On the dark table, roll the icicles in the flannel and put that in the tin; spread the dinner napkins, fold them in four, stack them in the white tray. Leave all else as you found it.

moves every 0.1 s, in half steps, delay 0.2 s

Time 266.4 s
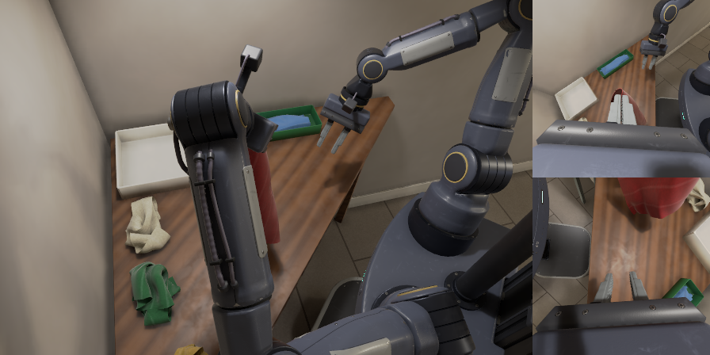C552 R545678417468591472409478535030e633588434 L497613369517571569589518459002e504622272

hold
hold
R499498498495500503500
R495500496489502504500
R491500491482504508500
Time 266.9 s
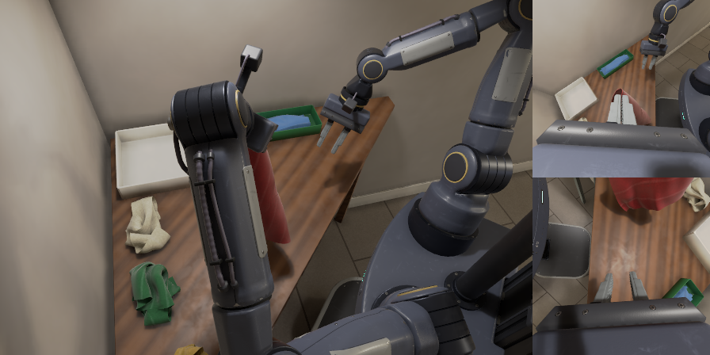C552 R545678417468590472409478536030e633588434 L497613369517571569589518459002e504622272

R486500487474504510500
R487500489472502511500
R487500489470502512500
R486500487470504512500
R484500488470506512500
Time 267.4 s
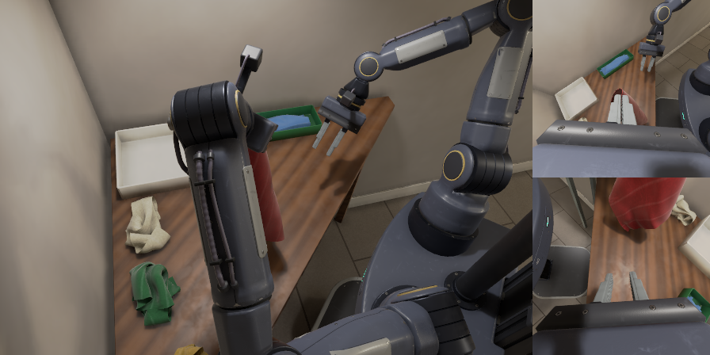C552 R541679415460579455412479542030e634594442 L497613369517571569589518459002e504622272

R484498488470504512500
R486498487470504512500
R486500487470504512500
R485500485470504512500
R483500486470504512500
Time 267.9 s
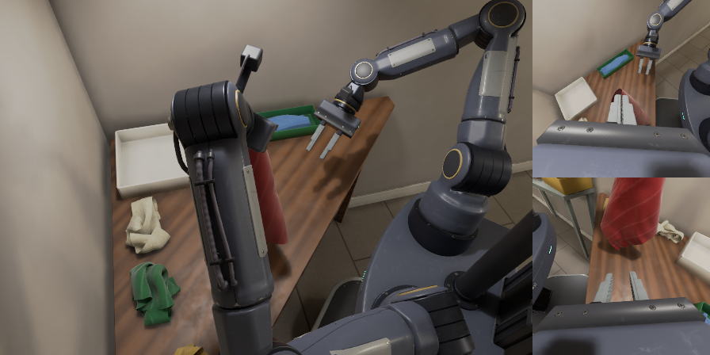C552 R536679411449556435416484552030e637613458 L497613369517571569589518459002e504622272

R486500487470504512500
R486500487470504512500
R486500487470504512500
R486500487470504512500
R486500487472504511500
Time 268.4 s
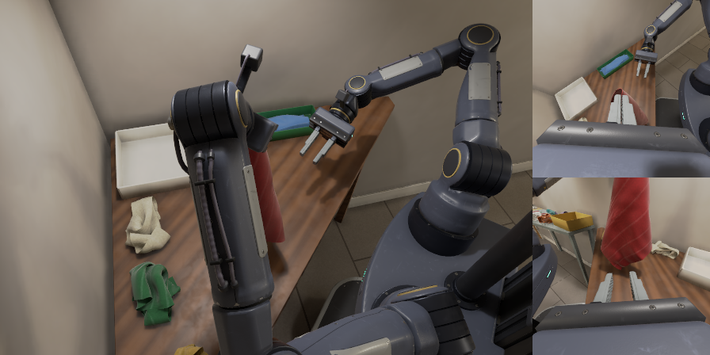C552 R532679408441531425420490559030e638631466 L497613369517571569589518459002e504622272

R486500487472504511500
R486500487472504511500
R488500491479504507500
R493500492487502505500
R498498497
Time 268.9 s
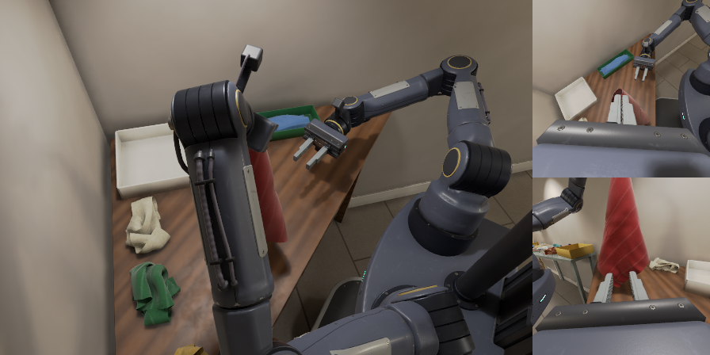C552 R527680405436503423423499564030e638660471 L497613369517571569589518459002e504622272

R501498497498500501500
R502498499
hold
hold
hold
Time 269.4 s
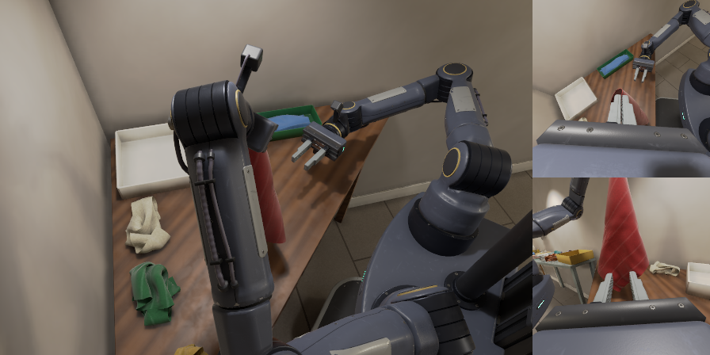C552 R527679405436500423423500564030e638662471 L497613369517571569589518459002e504622272

hold
hold
hold
hold
hold
hold
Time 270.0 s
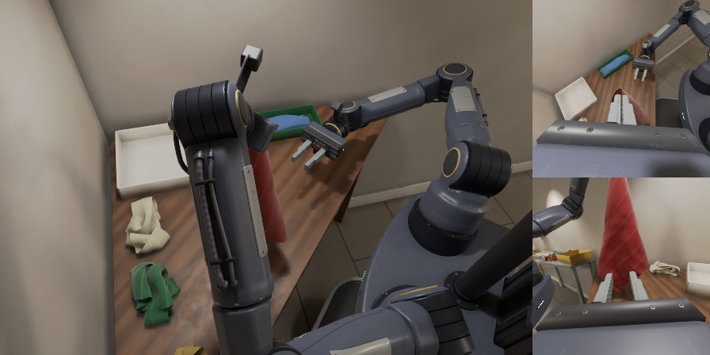C552 R527679405436500423423500564030e638662471 L497613369517571569589518459002e504622272

L502498499500504504500
L502498499503510510500
L502500499504516516500
L501500497505520520500
L503498498506524522500
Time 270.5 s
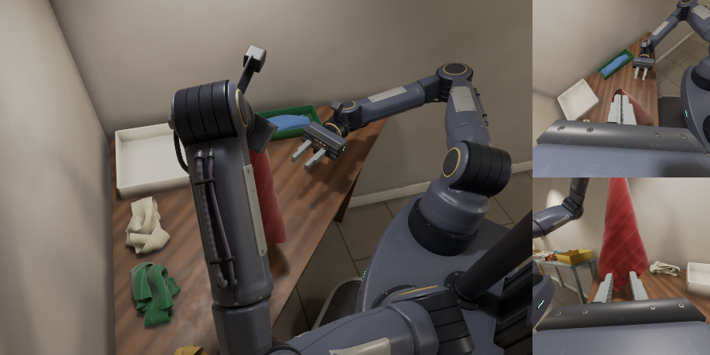C552 R527679405436500423423500564030e638662471 L497613369517571569585525453002e504623272

L502498499507524524500
L502500499507526524500
L502500499507524524500
L502498499507524524500
L503498498507524524500e489514513
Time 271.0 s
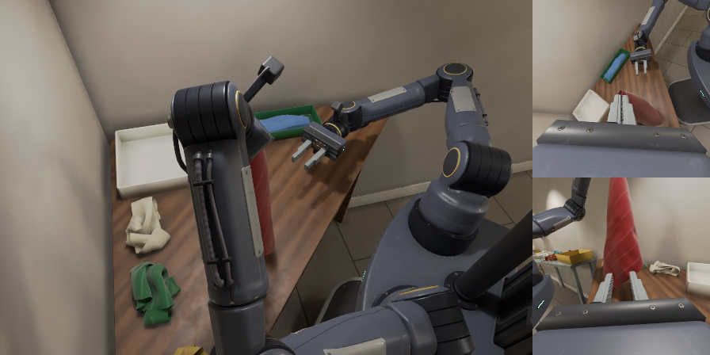C552 R527679405436500423423500564030e638662471 L497613369517571569564545438002e502625274

L501498497507524524500
L501500497507526524500
L502498499507526524500
L502498499507524524500
L503498498507524524500
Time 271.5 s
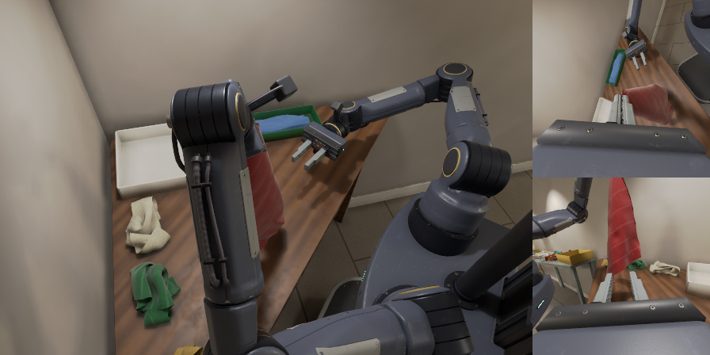C552 R527679405436500423423500564030e638662471 L497613369518570569538559429002e500628276

L503500498507524524500
L502500499507524524500e499500503
L502498499505524525500e506490494
L501498497507524524500
L501498497507524524500
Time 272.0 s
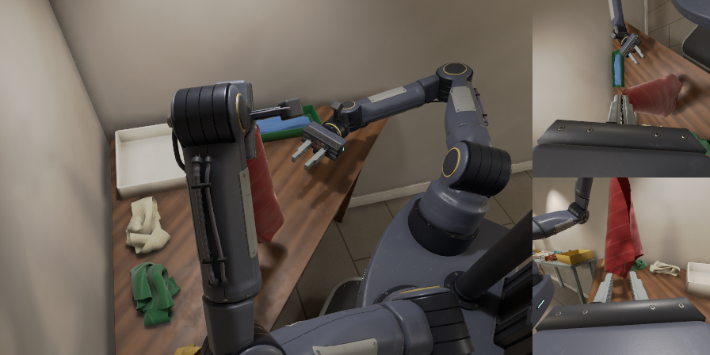C552 R527680405436500423423500564030e638662471 L497613369517571569503569428002e499629277

L502500499507524524500
L503498498507524524500
L503498498507524524500e499500503
L502498499507526524500e504492495
L502498499506524522500
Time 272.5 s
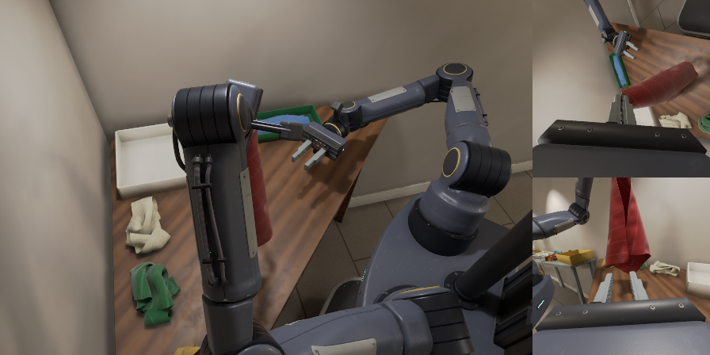C552 R527679405436500423423500564030e638662471 L497613369517570569474571434002e499630278

L501500497506524522500
L501500497507524524500
L502498499507524524500
L503498498507524524500e499498503
L502498499507524524500e505492493
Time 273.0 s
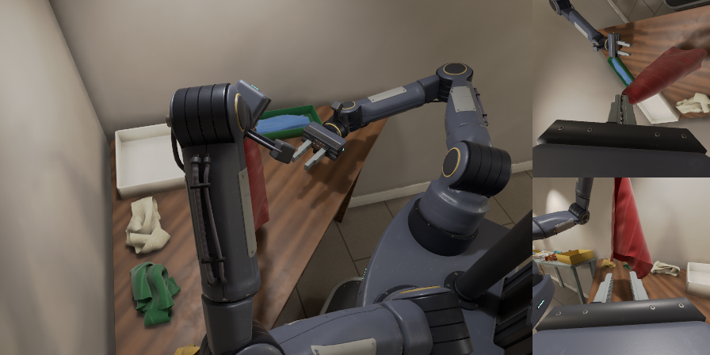C552 R527679405436500423423500564030e638662471 L497613369518570569442564449002e498631279

L502498499507524524500
L502498499506522522500
L502500499504518516500
L501500497504512511500
hold
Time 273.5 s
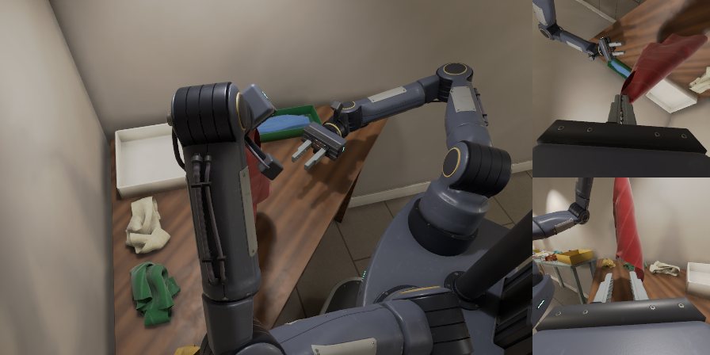C552 R527679405436500423423500564030e638662471 L497613369518571569423553466002e499630278

L503498498
L503498498498500501500
L502498499
hold
hold
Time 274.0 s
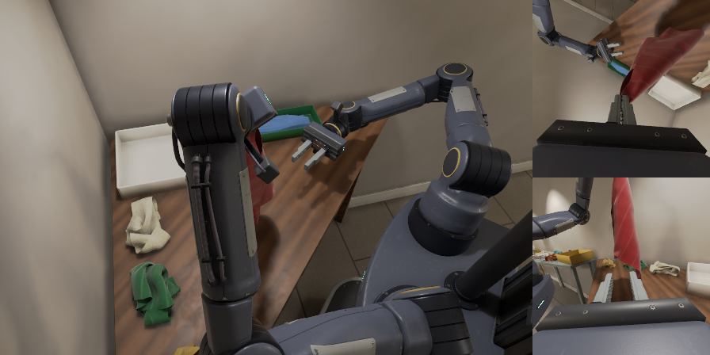C552 R527679405436500423423500564030e638662471 L497613369518571568419550469002e498630279

hold
hold
hold
hold
hold
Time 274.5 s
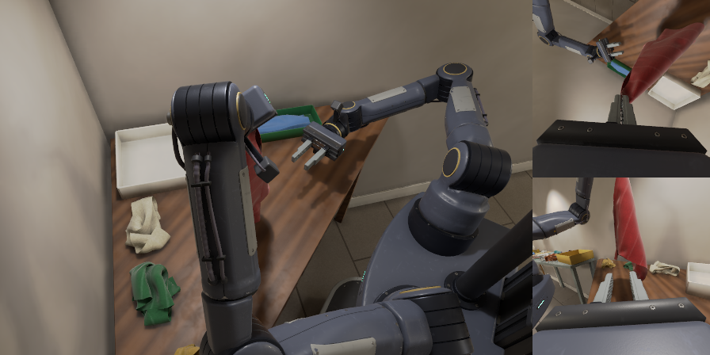C552 R527679405436500423423500564030e638662471 L497613369518571568419550469002e498630279

hold
hold
hold
hold
hold
hold
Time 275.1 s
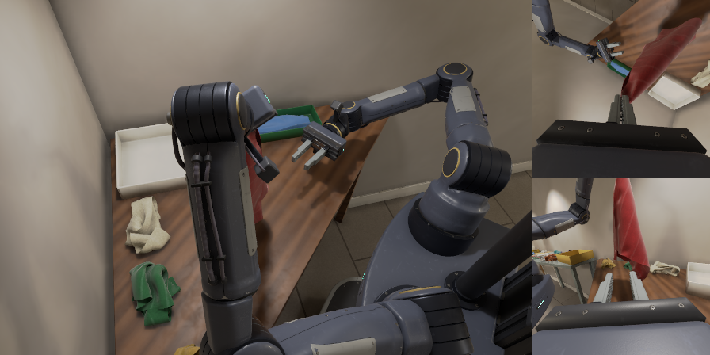C552 R527679405436500423423500564030e638662471 L497613369518571568419550469002e498630279

hold
hold
hold
hold
hold
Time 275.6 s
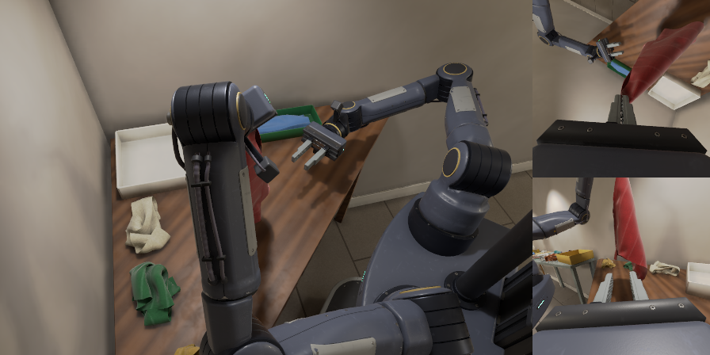C552 R527679405436500423423500564030e638662471 L497613369518571568419550469002e498630279

hold
hold
hold
hold
hold
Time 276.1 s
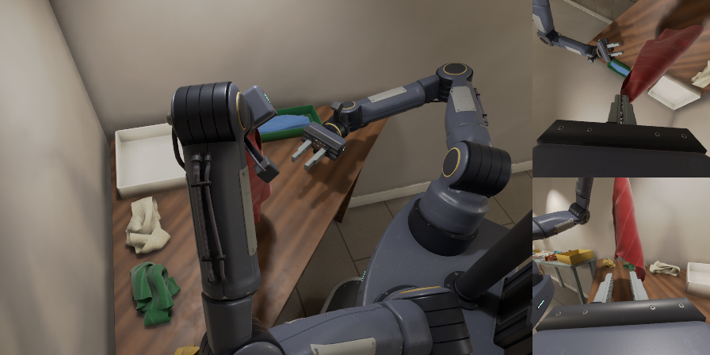C552 R527679405436500423423500564030e638662471 L497613369518571568419550469002e498630279

R500496491495500503504 L502492499
R499494482491502508500 L502486499
R498492471486504512500 L503476498
R496492463482506517500 L503470498
R492490461479506519500 L502466499
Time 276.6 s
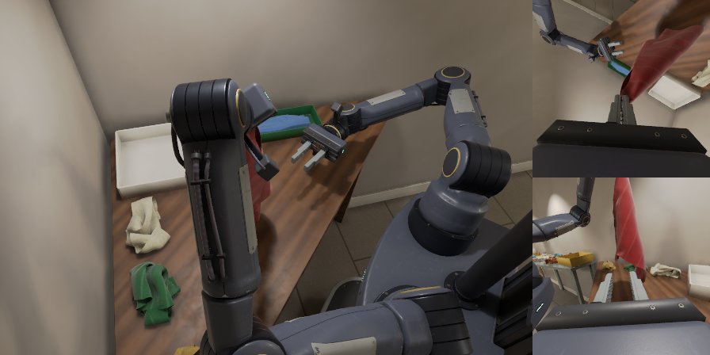C552 R526679403436496423423500564034e638667470 L497612369518571568419550469002e499629279

R490488462480506518500 L502468499
R486488459486504512500 L501474497
R482488460491502508500 L502478499
R477488460492502507500 L502480499
R476488461493502508500 L503482498
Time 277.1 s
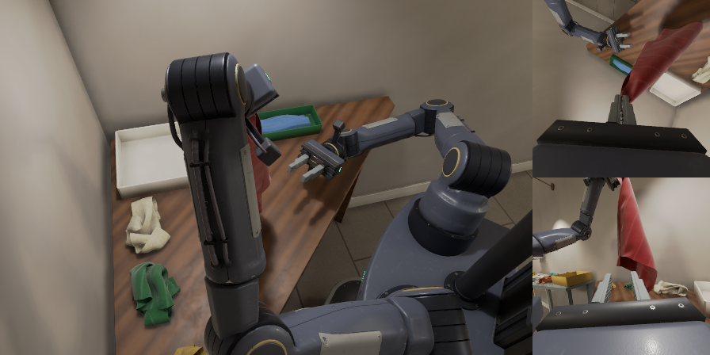C552 R524677393435473429427500568034e634691464 L497604369518571568419550469002e500623282

R476488461493502508500 L503482498
R476488461494502506500 L502482499
R477488463494502506500 L502482499
R475488464492502507500 L502482499
R480490468494502506500 L502484499
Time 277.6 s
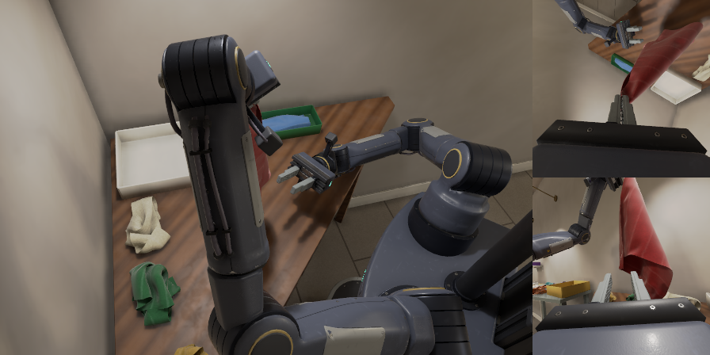C552 R516673381436463433428500569034e621706456 L497599369518571568419550469002e502619284

R485492474496502505500 L502488499
R492496486
hold
R503498501
R503498501
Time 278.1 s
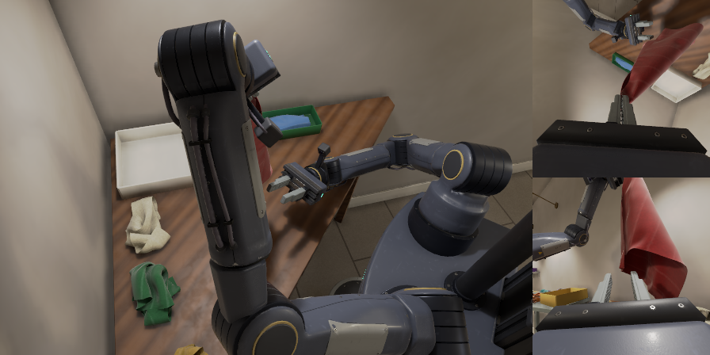C552 R511671374436458435429500570034e615713451 L497596369518571568419550469002e503617286

L503498498
hold
R497496495
R488490486
R478484478
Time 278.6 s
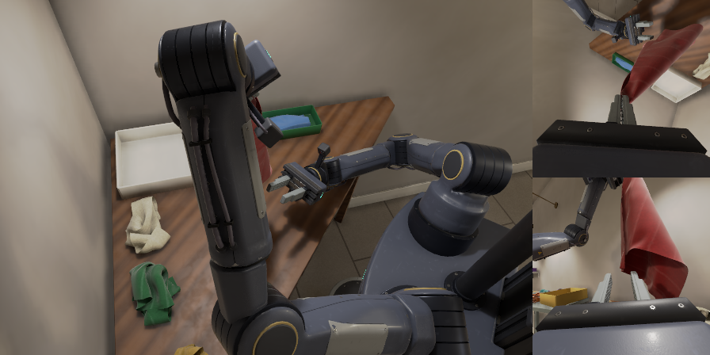C552 R511671374436458435429500570034e615713451 L497596369518571568419550469002e503617285

R474480473
R473480472
R470478471
R474480473
R477482476
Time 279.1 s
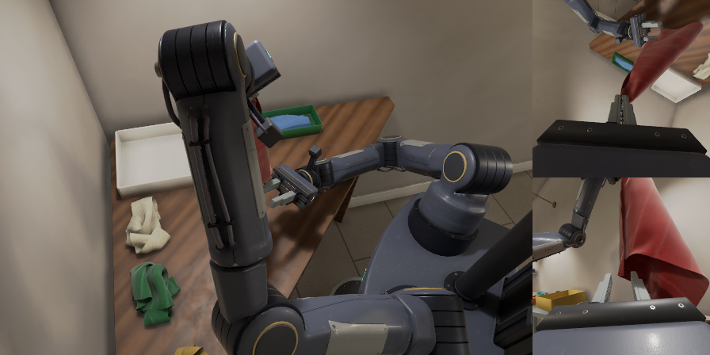C552 R504667368436458435429500570034e605713449 L497596369518571568419550469002e503617285

R484488484
R493494492 L503498501
hold
hold
hold
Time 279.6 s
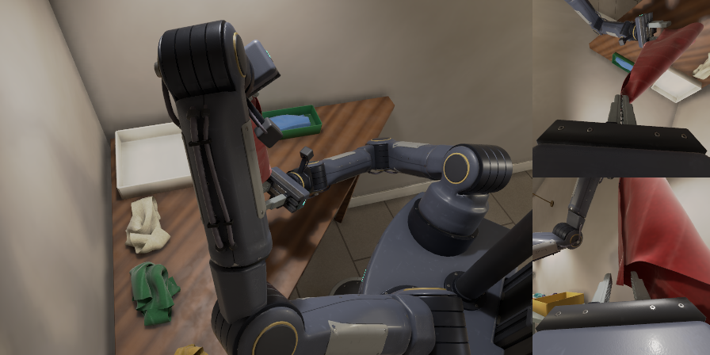C552 R499664364436458435429500570034e597712446 L497596369518571568419550469002e503617285

R503498501500500500496
hold
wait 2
R502498499500500500496
hold
R502498499500500500496
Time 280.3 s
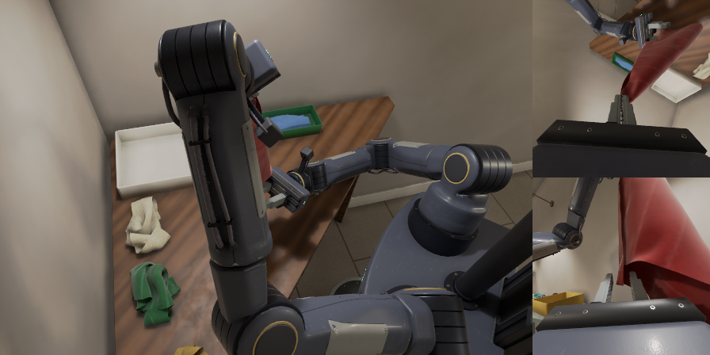C552 R499664364436458435429500570026e597712446 L497596369518571568419550469002e503617285

hold
R503500498500500500496
hold
R503498501500500500496
hold
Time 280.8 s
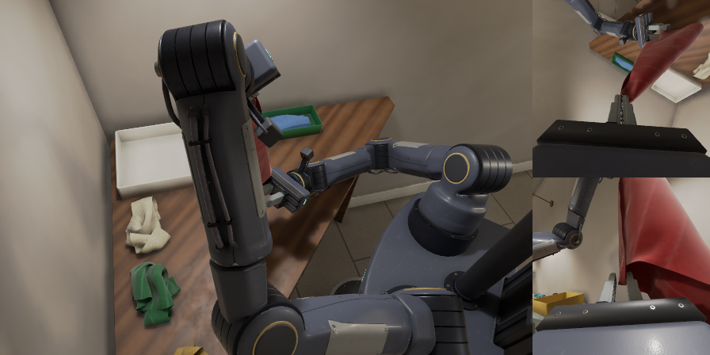C552 R499664364436458436429500570018e597712446 L497596369518571568419550469002e503617285

R502498499500500500496
hold
R502498499500500500497
hold
R503500501501500502497
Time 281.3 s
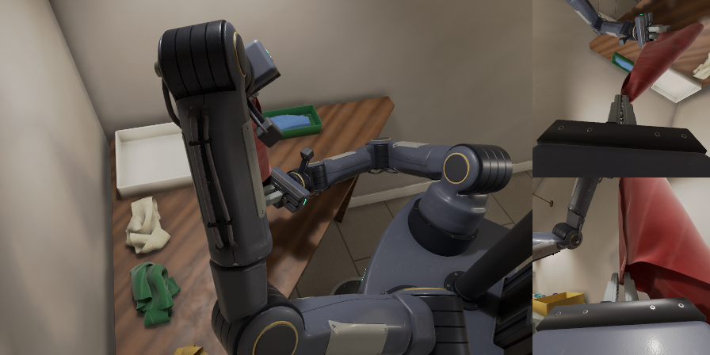C552 R499664364436458436429500570003e597712446 L497596369518571568419550469002e503617286

hold
hold
R502498499500500500505
hold
hold
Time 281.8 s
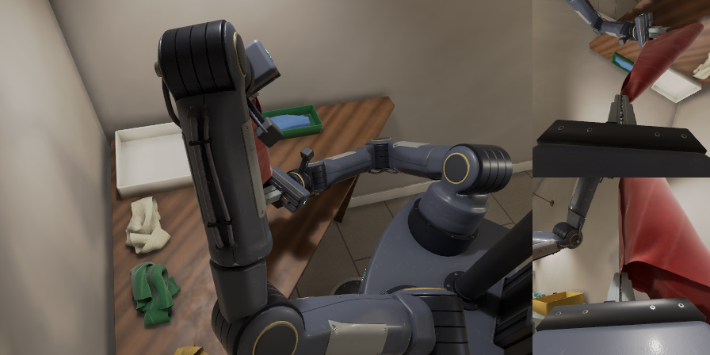C552 R499664364436458435429500570002e597712446 L497596369518571568419550469002e503617286

hold
hold
R509496509503498496500 L503500498500496496500
R516492516508498493500 L505502497500490491500
R526488527512498489500 L508504493497484486500e498506492
R534486536515496487500 L509506492494480481500e500504491
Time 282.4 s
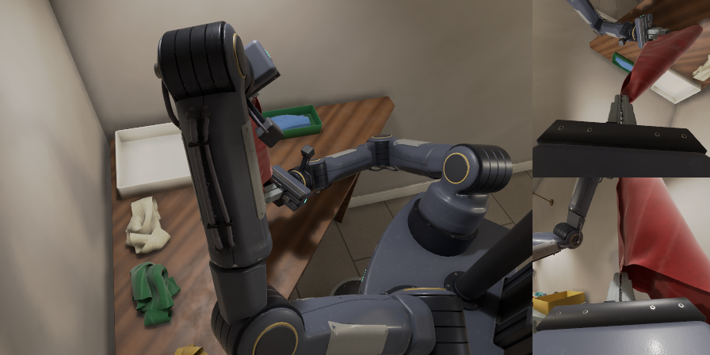C552 R501663365436461434428500570002e598708450 L497596369518570569422553466002e503617284

R539482540519494485500 L508506493494478478500e509494479
R538482539520496482500 L507506492494476478500e515486469
R537482537518496483500 L509506491493476476500e513490474
R537484541518496483500 L509508491493476476500
R539484540519496485500e556354526 L509510491494476478500
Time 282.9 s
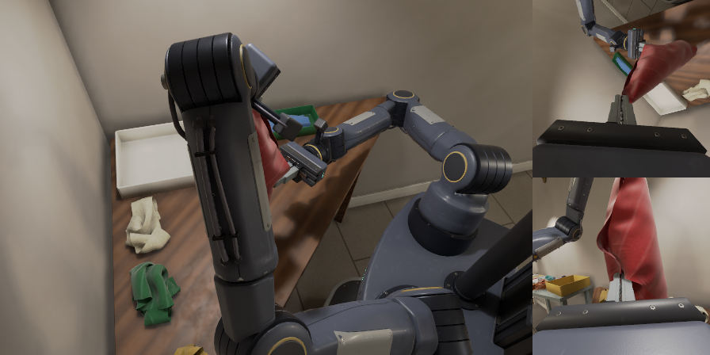C552 R509659375434481427426500567002e606684466 L499598367517571569441563450002e505616280

R538482539519494485500e557352507 L509510492494478478500
R538482539520494482500 L510512490493478476500
R538482539520496482500 L510514490493476476500
R534484532520496487500 L510514490493478476500
R529486527518494487500 L510516490493478474500
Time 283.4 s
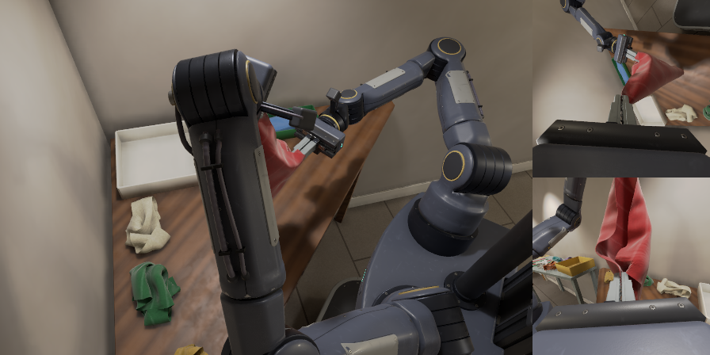C552 R520655386436506423423500564002e623644470 L501601365518571568470570435002e507616274

R528488526518494487500 L510518490493480474500
R529488527520496487500 L512518489495480475500
R529486527520496487500 L512520489494478473500
R528486526519494485500 L514520488493480474500
R529486527519494485500 L513522490493480474500
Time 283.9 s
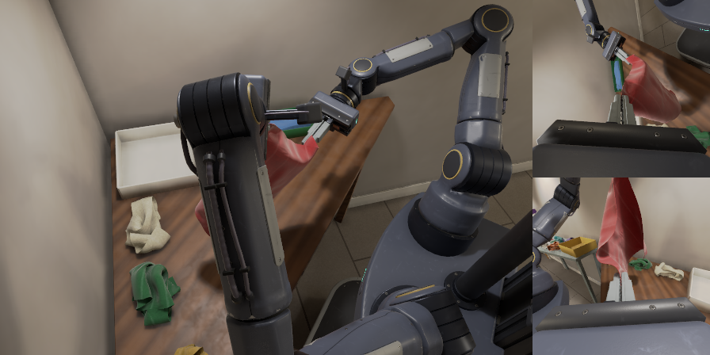C552 R528651395442530424420499560002e636612457 L503607362521570568505569428002e510617266

R529486527520494487500 L513522490493480474500
R529484523520494487500 L514522488493480474500
R526484522520496487500 L512522489493480474500
R523482521520496487500 L512522489493480474500
R521480518518496487500 L513522490493480474500
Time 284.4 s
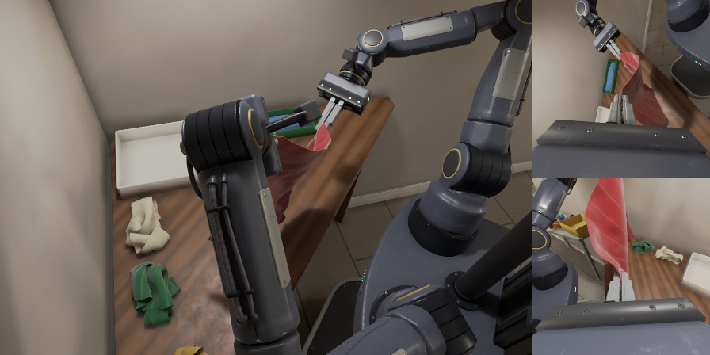C552 R535648402451550429418499557002e639599445 L506613360525569568532560427002e512618261

R519480514518496487500 L511522491491480475500e506506483
R517480514520496487500 L511522491489480476500
R515480515521496488500 L511522491488480475500
R514478513521496488500 L511524491488480475500
R513478511520496487500 L511522491489482476500
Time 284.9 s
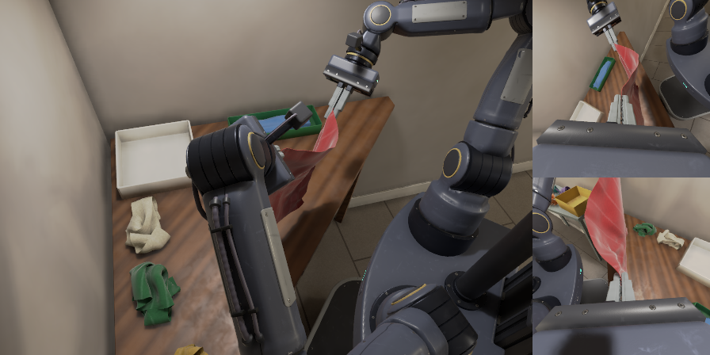C552 R540643407460568438416499554002e640589433 L509620358529569567559542431002e515619255

R513476511520496487500 L511522491490482474500
R515474510519498489500 L509522492490480474500
R514474508519498489500 L509522492489480476500
R512476509521496488500 L511520491489482476500
R510478510519496489500 L510520494489482476500
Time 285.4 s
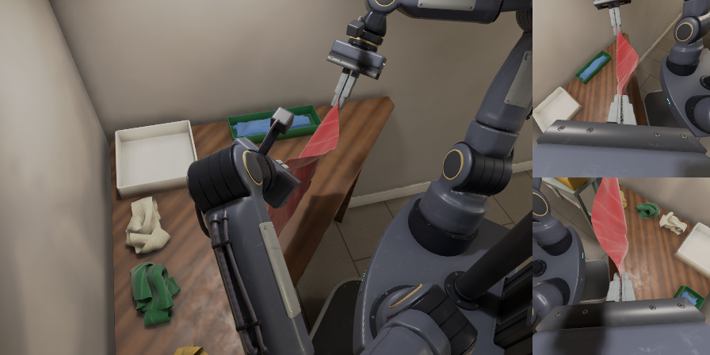C552 R544636410472584453414499551002e638584425 L511627355534568565580516442002e519618250

R509484509514498492500 L509514495492486482500
R509488504510498494500 L507510496494492490500
R505494502 L505504497497496495500
R503498501 L502500499
hold
